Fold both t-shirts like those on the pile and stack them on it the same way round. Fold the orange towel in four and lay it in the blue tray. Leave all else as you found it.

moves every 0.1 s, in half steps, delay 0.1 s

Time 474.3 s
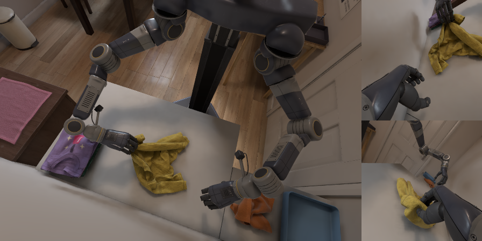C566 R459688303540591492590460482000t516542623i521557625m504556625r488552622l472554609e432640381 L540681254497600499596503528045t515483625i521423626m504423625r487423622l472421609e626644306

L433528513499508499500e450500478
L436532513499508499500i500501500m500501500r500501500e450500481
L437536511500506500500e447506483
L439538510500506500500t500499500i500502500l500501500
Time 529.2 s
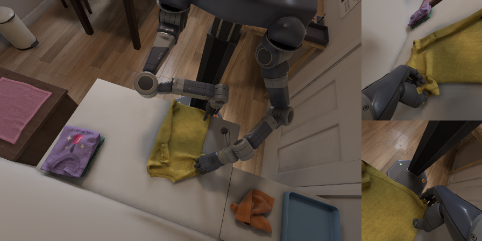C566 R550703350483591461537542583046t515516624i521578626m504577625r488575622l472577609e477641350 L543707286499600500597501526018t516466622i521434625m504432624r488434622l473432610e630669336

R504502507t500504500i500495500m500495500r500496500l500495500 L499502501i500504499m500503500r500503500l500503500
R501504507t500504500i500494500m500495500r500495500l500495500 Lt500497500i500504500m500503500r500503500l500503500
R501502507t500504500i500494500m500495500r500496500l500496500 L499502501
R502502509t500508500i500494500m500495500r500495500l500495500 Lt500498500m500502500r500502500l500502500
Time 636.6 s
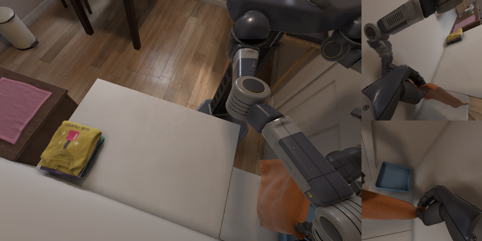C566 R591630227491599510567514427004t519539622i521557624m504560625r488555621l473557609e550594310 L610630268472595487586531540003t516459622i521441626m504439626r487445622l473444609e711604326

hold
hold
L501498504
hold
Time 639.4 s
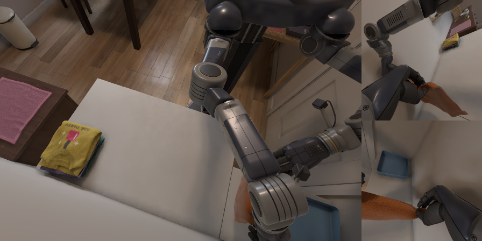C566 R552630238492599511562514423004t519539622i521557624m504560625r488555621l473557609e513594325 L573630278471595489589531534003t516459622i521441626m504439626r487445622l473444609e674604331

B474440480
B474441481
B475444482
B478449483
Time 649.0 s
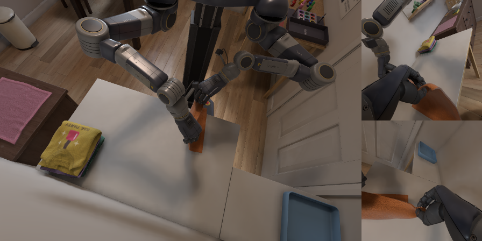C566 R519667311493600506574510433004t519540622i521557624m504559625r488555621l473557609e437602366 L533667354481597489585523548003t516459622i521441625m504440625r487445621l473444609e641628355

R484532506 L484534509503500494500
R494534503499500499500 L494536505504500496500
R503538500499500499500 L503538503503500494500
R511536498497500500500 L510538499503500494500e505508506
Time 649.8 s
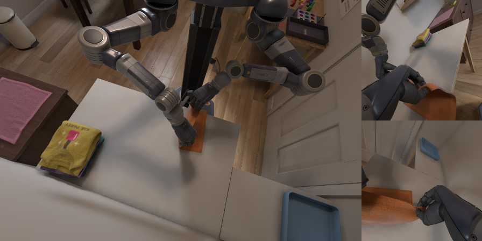C566 R518681311495600505574507433004t519540622i521557624m504559625r488555621l473557609e436609366 L532680354486599492586516549003t516459622i521441625m504440625r487445621l473444609e639633355

hold
Lm500505498
R504498502 L501502504i499508497
R513508499500498500500 L504512504501498499500
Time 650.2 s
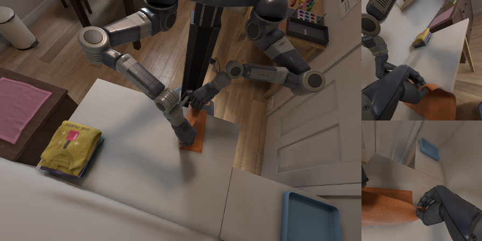C566 R518681311495600505574507433004t519540622i521557624m504559625r488555621l473557609e436610366 L532680354487599492586515549003t516459623i521441625m504440626r487445621l473444609e639633355

R523518498499496499500 L508522506502496496500
R528522498497496497500 L510526505502494496500
R528524498497496497500e521514481 L511526503503494497500
R526524498497494500500 L511528503503494497500
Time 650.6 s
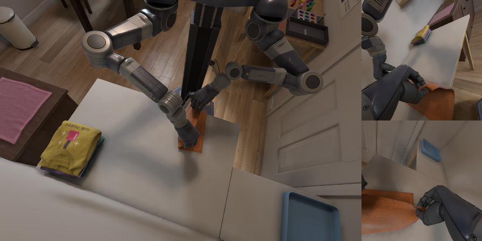C566 R523685310496600504576505435004t519540622i521557624m504559625r488555621l473557609e440613362 L534685355489599493584513552003t515459623i521441625m504440626r487445621l473444609e639636356

R527524500497494500500 L511528503502494496500
R527524497499496499500 L511528503503494494500
R527524497497496497500 L510526502503494494500
R526526498497496497500 L510526502502496496500
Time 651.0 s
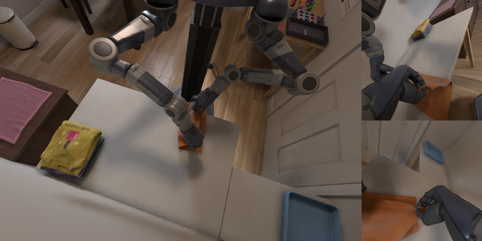C566 R529690310497600503578504438004t519540622i521557624m504559625r488555621l473557609e444617359 L536691355493600495582509556003t515459623i521441625m504440626r487445621l473444609e640639358

R526526498497496497500 L511526501503496497500
R526526498497494497500 L511528501504494496500
R526526498 L511526501503494494500e500504500
R524526497497496497500e523516487 L511526501503496494500
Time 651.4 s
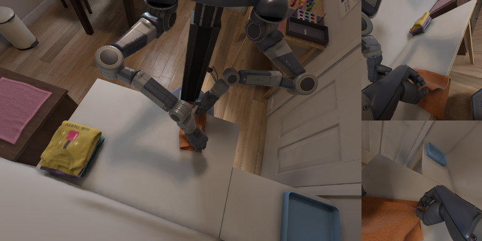C566 R535696309499600501580502441004t519540622i521557624m504559625r488555621l473557609e448622357 L539697354496600497580505559003t515459623i521441625m504440626r487446621l473444609e640641360

R521528497497496497500 L510526499503496494500
R517530498499496499500 L508528500504496496500
R516528499499496499500 L507526502504496496500
R508518500 L504516502
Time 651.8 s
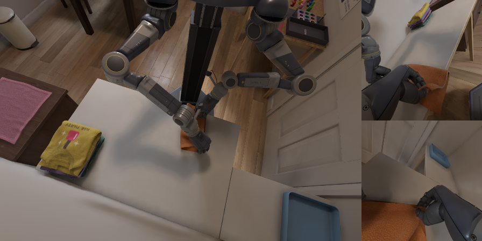C566 R539703308500600501582500443004t519540622i521557624m504559625r488555621l473557609e452626355 L541703354499600500579501562003t515459623i521441625m504440626r487446621l473444609e640643361

R504506502499498501500
hold
hold
R500498500 L503500506
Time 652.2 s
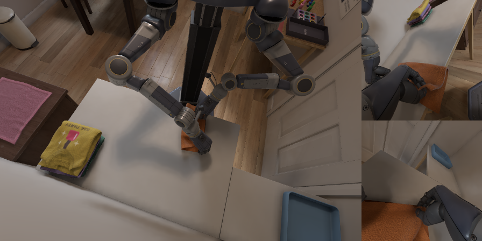C566 R541705308500600500583500444004t519540622i521557624m504559625r488555621l473557609e453627355 L542705354500600500578500562003t515459623i521441625m504440626r487446621l473444609e640643361

R503498497t497504499i500498499m500499499r500502500l499502500 L504500507t501496498i500505498m500503498r500499500l499498500
R507496493t496493501i500506501m500505500r500509500l499509500 L507500510t500507501i500497500m500497500r500491501l500493500
R509496489t496491502i500507501r500509500 L508500512t500509502i500496500m500498500r501492500l500494500
R511498485t496484501i500513501m500511500r500514500l499513500 L509500513t500518502i500487501m500490500r501489500l498486500
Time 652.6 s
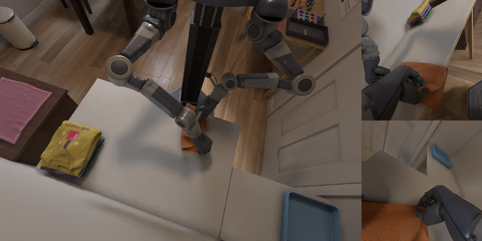C566 R542705307500600500583500444011t518535623i521560625m504562625r488560621l472563610e454627354 L543705355500600500578500562009t515463623i521440625m504437626r487440622l473440609e642643362

R509500483t497490501i500505500m500504500r500505500l500505500 L511500512t500508501i500495501m500496500r500495500l500494500
R508498479t498487500i500507500m500507500r500507500l501507500 L511498509t500511500i500491500m501489499r500490500l501490500
R507496478t498491500 L511496509t500502499i500499499m501496499r500497500l501497500
R504490480m500503500 L508488509t500509500i500491500m501488499r500490500l500490500
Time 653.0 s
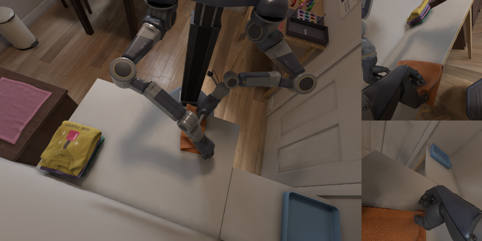C566 R544704302500600500583500444036t515519624i521570625m504571625r488571621l472573610e458629353 L545705357500600500578500562033t515477625i521430626m504428625r488430622l473429610e644643364

R502482485e506488495 L505476506t500503500i500497500m500494500r500497500l500496500
R500460494t499500500 L503458503t500509500i500491500m500492500r500490500l500491499
R497444506t500505500i500499500m500499500r500499500l500499500 L501446501499502499500t500504500i500497500m499500501r500496500l500496499
R489454515500498500500t501506500i500498500r500495500l500495500 L501456499499514496500t500507500i500494500m499498500r500494500l500494500e500444476
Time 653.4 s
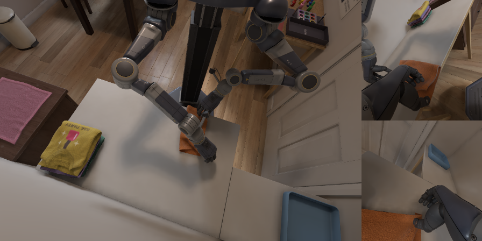C566 R544698300500600500583500444041t514516624i521572625m504572625r488573621l473574610e457624352 L546698358500600500578500562048t515484624i521422626m505418625r488421622l473420609e645638363

R485478519500494500500t501504500m500498500r500498500l500498500 L502474496500528494500e501420472
R481490518500492500500t501503500m500499500r500495500l500495500 L503482492502532493500i500496500m500498500r500497500l500497500e500412473
R481492520500490500500t501507499i500497500m500498500r500501500l500501500 L505484493502534493500t501502500m500498500r500498500l500498500e494416478
R481490520500492500500t500501500i500499500m500500501r500501500 L503484494502534493500r500498500e488422481
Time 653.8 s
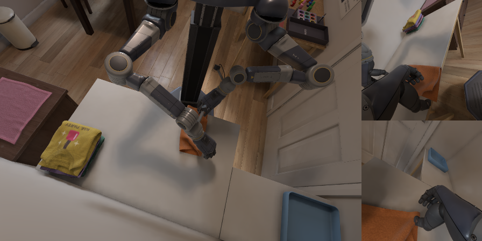C566 R541694303500600500585500448034t515522624i521570625m504571625r488568622l473570610e452623354 L547692356505600500589496546056t514489624i521417626m504417625r487417622l473415609e644621357

R481490520500492500500t500505500i500497500m500498500r500501500l500501500e488500505 L503486497502534493500t500502500i500498500m500498500r500498500l500498500e482422481
R481490520500492500500t500501500i500499500 L503486497502534493500
R481490520500492500500t500504499i500498499r500498500l500498500 L502488496500534492500t500502500r500498500l500499500
R482490519501492499500t500499500i500501500 L500488497500534492500
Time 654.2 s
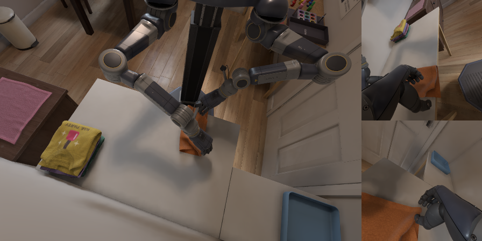C566 R537692307500600499588500453027t515526624i521568625m504569625r488569622l473571610e447622357 L548689355510599499597490521060t515491624i521416626m504415625r487415622l473413609e640605353

R482490519500492500500t500503500i500498500m500499500r500498500l500498500 L500490500502534493500t500502500i500498500m500499500l500499500
R481490520500492500500t500500501i500499501m500498500 L500492500502534493500
R481490520500492500500t500502500i500499500m500499500r500498500l500498500 L501494501503534492500t500502500m500498500r500499500l500499500
R482490519500492500500i500499500m500498500 L500494503503534492500t500501500l500499500e486506488
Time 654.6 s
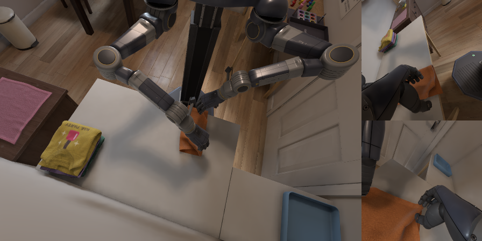C566 R532690311500600500591500459024t515528624i521566625m504567625r488567621l473569610e443622360 L549687354516599497599484495063t515492624i521414626m504415625r487414622l473411609e636600351

R483490520500492500500t500503499i500498499m500499500r500498500l500498499 L500496503502534493500t500502500i500499500m500498500r500498500l500499500
R483492520500492500500t500501500i500498500m500498500 L498498504499534493500l500499500
R482492519500492500500t500503500m500499500 L498500504498534491500t500502500i500498500m500498500r500498500l500499500
Rt500507498i500496499m500498499 L498500504495534491500e475500485
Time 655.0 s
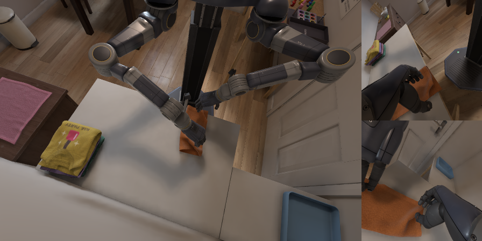C566 R529688315500600499593500464020t515530624i521564625m504565625r488565621l473567609e439623364 L549687354520598493593479470066t515494624i521413626m504412625r487412622l472410609e633602349

R497498506t500501500i500499500m500499500 L498500507492534491500t500502500i500498500m500498500r500498500l500498499
R500498503t499497501i500501500 L497502508490532492500
Ri500502501 L495502510490532492500t500502500i500498500m500498500r500498500l500498499
L494504511492532491500l500499500
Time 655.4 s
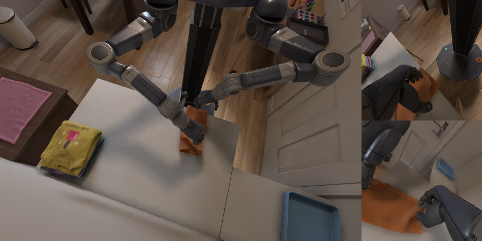C566 R527687316500600500594500465018t515531624i521564625m504564625r488565621l473567609e438623364 L548687355523596482581471450070t515496624i521411626m504410625r487410622l472408608e626602345

Rt500499500 L494504511492534491500t500502500i500498500m500498500r500498500l500499500e461494484
L492504512493534493500l500499500e462492486
L492504512493532493500t500502500i500498500r500498500
L494506514492532491500l500499500
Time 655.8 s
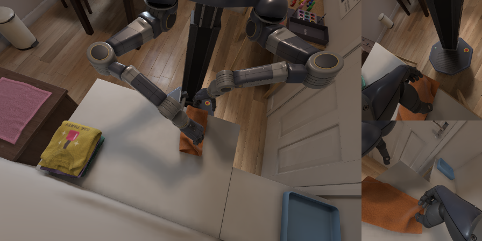C566 R527687315500600500594500465020t515529624i521564626m504564625r488565621l473567609e438623364 L546688356523593471564463433074t515498624i521409626m504408625r487408622l472407608e618600342

L492506515490532492500t500502500i500498500m500498500r500498500l500498499
L492506515490534492500
L492506515492534491500t500502500i500498500m500498500
L494508517493532493500t500501500r500499500e458496492
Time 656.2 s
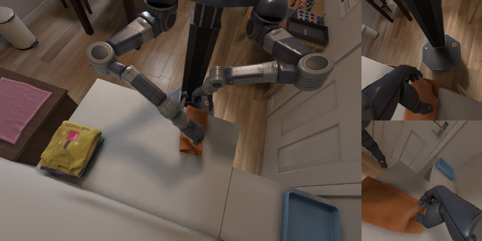C566 R527687315500600500594500465020t515529624i521564626m504564625r488565621l473567609e438623364 L544689359520589459543454422078t515500624i521407626m503407625r487406622l473407608e609600339

L495508515492532494500t500501500m501498500r500498500l499497499
L495510515490532495500
L494514517487532498500t500501500i500499500l499497499
L493518520486532499500m500499500l500498499
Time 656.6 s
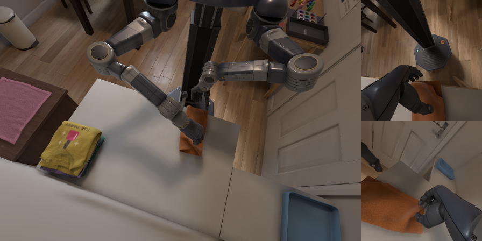C566 R527687316500600500594500465020t515529624i521564626m504564625r488565621l473567609e438623364 L543691361512585449521448417081t515501624i521405626m504405625r487404622l472405607e600600338

L492520521486532499500t500501500i500498499m500499500r500499500l500498499e456500497
L493524522486532499500e450504499
L493528522486532499500t500502500i500498500m500498500r500498500e450510499
L493530522486532499500e449516501
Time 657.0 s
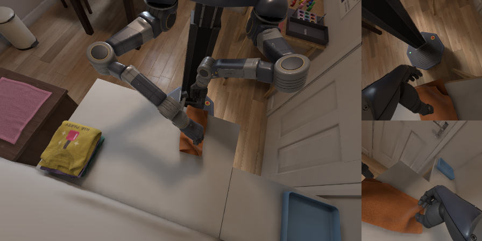C566 R527687316500600500594500465020t515529624i521564626m504564625r488565621l473567609e438623364 L540696365499579439500439421084t515503624i521403625m504404625r487403622l472404607e589601338

L492528521489530499500e453516502
L497516514493518501500l500498499
L500504506497506500500
hold
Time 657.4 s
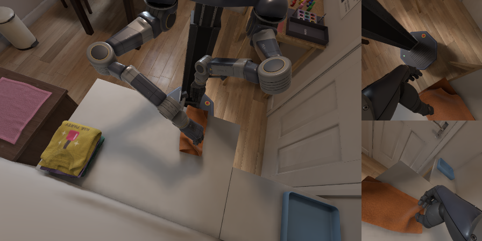C566 R527687316500600500594500465020t515529624i521564626m504564625r488565621l473567609e438623364 L538701368488574434487433427087t515504624i521402626m504402625r487402622l473404607e582603338

hold
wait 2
L503500500
hold
hold
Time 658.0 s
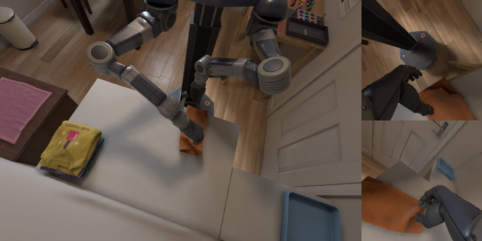C566 R527687316500600500594500465020t515529624i521564626m504564625r488565621l473567609e438623364 L539701368488574434486433427087t515504624i521402626m504402625r487402622l473404607e583603338

hold
R477492499500498497500t500499500i500501500m500501500r500501500l499501500e485498513 L493512493511502498500
R453486496499496496500t500497500i500503500m500503500r500503500l499503500e472504528 L487524482523504495500t500501500i500499500m500499500r500499500l499497499
R443484497499496496500 L484528477527504494500
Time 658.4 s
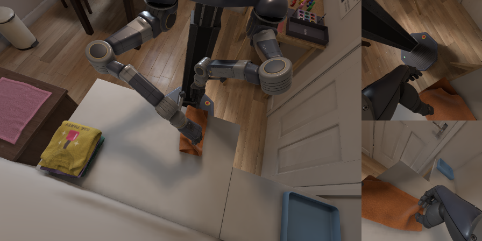C566 R522686315502600499594498467022t515528624i521565626m504566625r488566621l472568609e435623367 L537704366489580441484440422087t515504624i521402626m504402625r487402622l473403606e586605337

R443486500499494496500t500497500i500503500m500503500r500503500l500503500 L485528481526504496500
R443488506499494496500 L492530488514502498500
R444488510499494496500t500497500i500502500m500502500r500503500l500503500 L499528496
R446492515497494494500i500502500m500502500r500502500e473514544 L500522500500500500500
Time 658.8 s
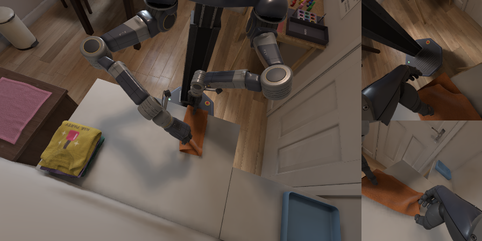C566 R510683315506600498596494471028t514525624i521568626m504569625r488569622l472571609e428627377 L535710363490587451482450415089t514505624i521401626m504402625r487401622l472401605e588611337

R447496519497496494500t501497500i500503500m500503500r500503500l500503500e475512544 L500516503
R447498522499496496500e478516544 L502508509
R447498524499494493500t500497500i500503500m500503500r500503500l500502500e481522547 L505502514
R447500524499494493500e482522549 L508500517
